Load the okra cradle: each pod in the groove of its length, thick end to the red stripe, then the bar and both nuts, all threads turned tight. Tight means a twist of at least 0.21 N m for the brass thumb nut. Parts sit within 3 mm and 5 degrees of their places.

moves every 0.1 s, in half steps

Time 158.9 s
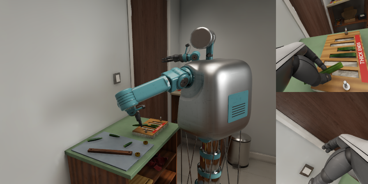C513 R550530635401503483485523596096t515488623i521606624m504606625e618594622 L498636573534594501502501400005t515468625i516441626m507456568e481565481

L526500516500540500500
L528502518500540500500
L529502519500540500500
L529504519500540500500t501495499i500504499
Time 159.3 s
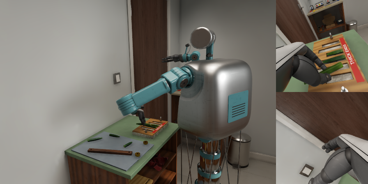C513 R550530635401503484485523596096t515488623i521606624m504606625e618594622 L504636577533594492473501404005t515468625i516441626m507456568e481574488

L531504521500538500500
L531504518500534500500
L526506516501528501500
L520506512500518503500
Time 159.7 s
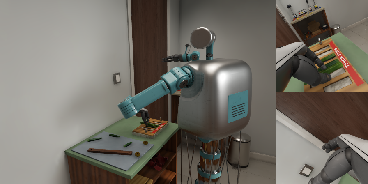C513 R550530635401503484485523596096t515488623i521606624m504606625e618594622 L510637580530594485451501413005t516468625i516441626m507456568e482581497

L511504506499508501500
hold
hold
L500512503501502499500
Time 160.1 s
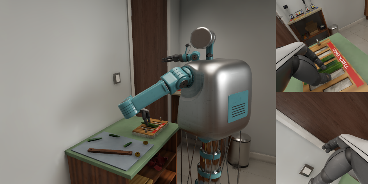C513 R550530635401503483485523596096t515488623i521606624m504606625e618594622 L511638580529594484450501414005t516468625i516441626m507456568e482582499

L498522504
L500526503
L499524501
L500520500
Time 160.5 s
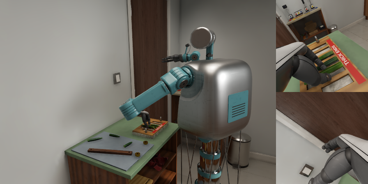C513 R550530635401503483485523596096t515488623i521606624m504606625e618594622 L511643581530594484449501414005t516468625i516441626m507456568e483584500

L500514500
hold
L499502501
hold
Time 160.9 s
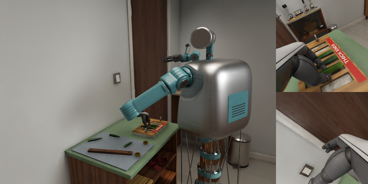C513 R550530635401503483485523596096t515488623i521606624m504606625e618594622 L510645581530594484449501414005t516468625i516441626m507456568e484585500

L500500500
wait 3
Lt500498499i500502499
Lt500499500i500501500
Lt500501500i500499500
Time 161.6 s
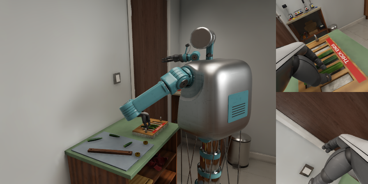C513 R550530635401503483485523596096t515488623i521606624m504606625e618594622 L511645581530594484449501414006t516469625i515440626m507456568e484585500

Lt500502500i500498500
Lt500502500i500497500
Lt500503500i499497500
Lt500502500i499496500m500500502
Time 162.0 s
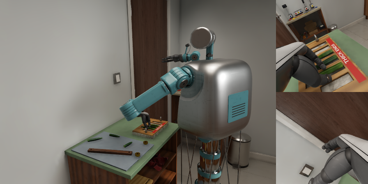C513 R550530635401503483485523596096t515488623i521606624m504606625e618594622 L511645581530594484449501414010t515472625i515437626m507456568e484585500

Lt500501500
Lt500499500i500499500m500500502
Lm500500502
L500498500t500498499m500500502
L500492500i500501499m500500502
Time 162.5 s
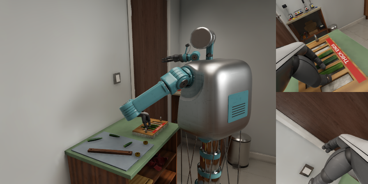C513 R550530635401503483485523596096t515488623i521606624m504606625e618594622 L511644581530594484449501414010t515471625i515436626m507456571e484585500

L500482500m500500502
L500470500m500500502
L500466500
L500466500
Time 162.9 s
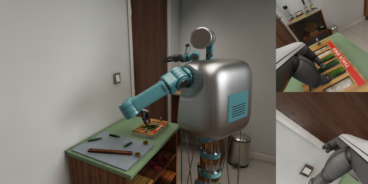C513 R550530635401503483485523596096t515488623i521606624m504606625e618594622 L510639581530594484449501414008t516470624i515437625m507456573e483583500

L500476500m499500501
L500488500
Lm500500501
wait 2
L501498504
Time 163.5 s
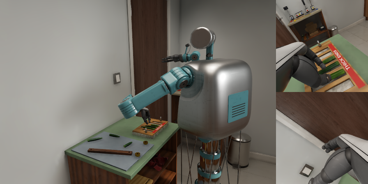C513 R550530635401503483485523596096t515488623i521606624m504606625e618594622 L511636581530594484449501414008t516470624i515437625m506457574e482582499

L503498506499502499500t500497499i501503499m500500498
L503508503499504499500t500499500i500501500m499500500
L501520501500504500500t500499500i500501500
L501518501t500499500i500501500m500500498
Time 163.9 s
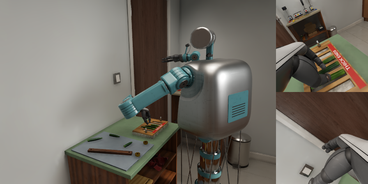C513 R550530635401503483485523596096t515488623i521606624m504606625e618594622 L511637582530594483447501415006t516469624i516438625m506457574e482583501

L501508501499502501500t500498500i500502500m500500497
Lm500500497
L500500500500500500500t500501500i500499500m500500502
Lt500498500i500502500m500500501
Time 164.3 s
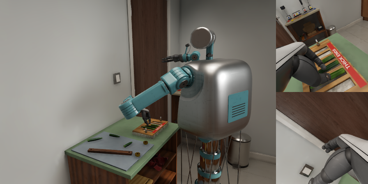C513 R550530635401503483485523596096t515488623i521606624m504606625e618594622 L511638582529594482447501415004t516467624i516439625m506457571e483584502

Lt499501501i499499501m500500503
L500506500t500498500i500502500m500500501
L500518497t500501500i500499500m500500501
L500526497
